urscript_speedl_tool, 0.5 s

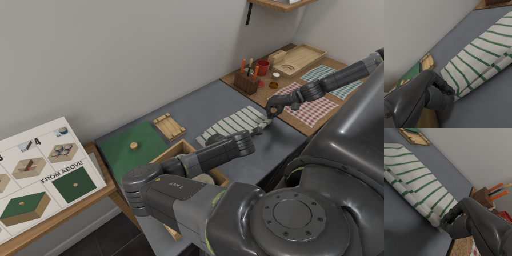R 378 651 646, 0 100 0, -76 0 65, 0, tips 15 39 124, 24 49 125, 6 50 124, -10 43 56, -22 41 51. L 100 653 433, 0 100 0, 54 0 -84, 0, tips 17 -38 124, 25 -50 126, 6 -45 124, -10 -43 56, -22 -42 51. Base. Camera 692, -1 75 66, 100 2 0

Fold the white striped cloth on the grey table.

speedl(in_tool([0.014, -0.064, 0.018, 0.00, 0.00, 0.00]), a=5) # right
rq_move(255) # right
set_thumb([0.000, 0.000, 0.000]) # right
set_index([0.000, 0.000, 0.000]) # right
set_middle([0.000, 0.000, 0.000]) # right
set_ring([0.000, 0.000, 0.000]) # right
set_little([0.000, 0.000, 0.000]) # right
speedl(in_tool([0.005, 0.065, 0.019, 0.00, 0.00, 0.00]), a=5) # left
rq_move(255) # left
set_thumb([0.000, 0.000, 0.000]) # left
set_index([0.000, 0.000, 0.000]) # left
set_middle([0.000, 0.000, 0.000]) # left
set_ring([0.000, 0.000, 0.000]) # left
set_little([0.000, 0.000, 0.000]) # left
set_base([0.000, 0.000, 0.000])
